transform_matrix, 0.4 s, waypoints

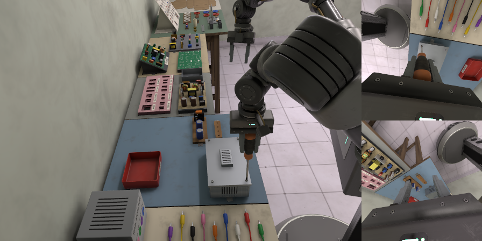R 478 -412 232, 4 34 -94, -99 12 0, 55. L 390 126 218, 0 0 -100, 98 18 0, 29. Camera 372 720 782, 27 -74 -61, -96 -27 -10
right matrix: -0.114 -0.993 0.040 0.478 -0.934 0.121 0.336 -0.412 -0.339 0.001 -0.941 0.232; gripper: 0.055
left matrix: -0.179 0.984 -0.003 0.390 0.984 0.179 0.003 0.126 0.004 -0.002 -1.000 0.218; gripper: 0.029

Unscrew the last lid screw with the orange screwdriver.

left matrix: -0.178 0.984 -0.003 0.390 0.984 0.178 0.003 0.128 0.004 -0.002 -1.000 0.251; gripper: 0.000
